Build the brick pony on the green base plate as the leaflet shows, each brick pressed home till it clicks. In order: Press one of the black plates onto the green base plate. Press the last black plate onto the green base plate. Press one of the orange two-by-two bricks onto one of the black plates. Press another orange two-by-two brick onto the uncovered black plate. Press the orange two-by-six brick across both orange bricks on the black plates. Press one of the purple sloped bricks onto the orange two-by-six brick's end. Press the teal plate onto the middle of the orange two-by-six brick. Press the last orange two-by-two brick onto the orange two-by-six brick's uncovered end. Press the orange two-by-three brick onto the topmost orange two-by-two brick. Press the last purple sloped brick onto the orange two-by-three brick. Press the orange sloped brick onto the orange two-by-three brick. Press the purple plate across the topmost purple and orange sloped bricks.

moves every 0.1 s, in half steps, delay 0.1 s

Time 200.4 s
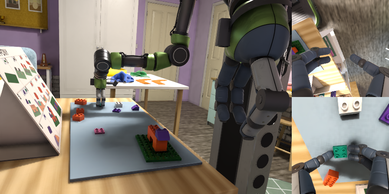C511 R448567494500600500530500405030t500476629i512523630m488523630e541499500 L531521311500600499490499401043t500531629i512470631m488470630e586500394

Rt500504500i500495500m500496500
Rt500499500i500501500m500496500
Rt500501499i500499499m500499500
Rt500503498i500498498
Ri500498499
R502502502t500503499m500499499
Ri500498500
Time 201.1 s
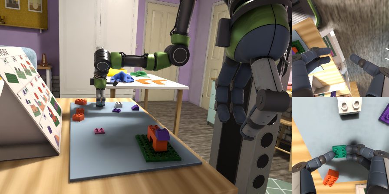C511 R448566494500600500530500405022t500480628i512520630m488520630e541499500 L531521311500600499490499401043t500531629i512470631m488470630e586500394

R502500502m500498499
hold
R502500502i500497499
R502498502t500502500m500498500
Rt500503499i500497499m500497499
R502498502t500504499i500496499
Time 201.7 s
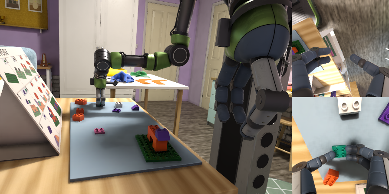C511 R448566494500600500530500405021t500481628i512519630m488519630e541499500 L531521311500600499490499401043t500531629i512470631m488470630e586500394

R502496502m500497499
R502494502t500505498
R504492497500498500500
R509492492500496500500
R518488477500490500500
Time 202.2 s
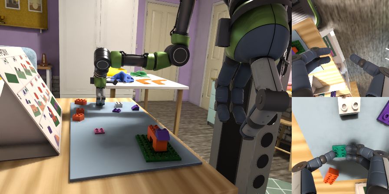C511 R448565493500600500530500405021t500481629i512519630m488519630e542499500 L531521311500600499490499401043t500531629i512470631m488470630e586500394

R532484458500482500500
R546480434500472500500
R560478411500462500500
R569478393500456500500
R578480384500452500500
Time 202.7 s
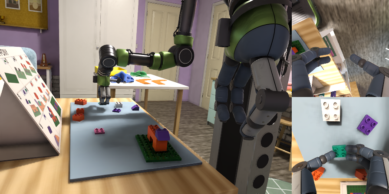C511 R455561483500600500544500410021t500481629i512519630m488519630e547500500 L531521311500600499490499401043t500531629i512470631m488470630e586500394

R579480379500450500500
R581482377500448500500
R581482377498448498500
R583480377498448498500
R583480377498448498500
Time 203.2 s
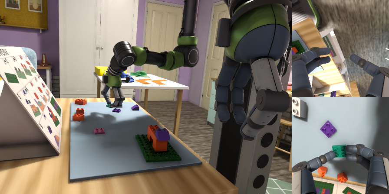C511 R469557460499600501571501430021t500481629i512519630m488519630e553500503 L531521311500600499490499401043t500531629i512470631m488470630e586500394

R583480375498448498500
R583482375500448498500
R581480375500448500500
R583480375500448500500
R583480375498448500500
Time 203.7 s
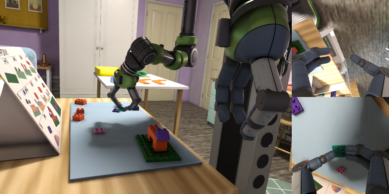C511 R484553436499600501590501457021t500481629i512519630m488519630e552500503 L531521311500600499490499401043t500531629i512470631m488470630e586500394

R583480375498448498500
R583480375498448498500
R581480375500448498500
R581480377500448498500
R580484381500450498500
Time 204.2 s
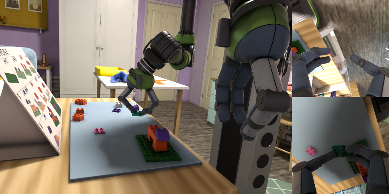C511 R499549412499600501600501490021t500481629i512519630m488519630e549499495 L531521311500600499490499401043t500531629i512470631m488470630e586500394

R575486388498452498500
R565494404498460498500
R552500424498468500500
R536506449498478500500
R522508472500486500500
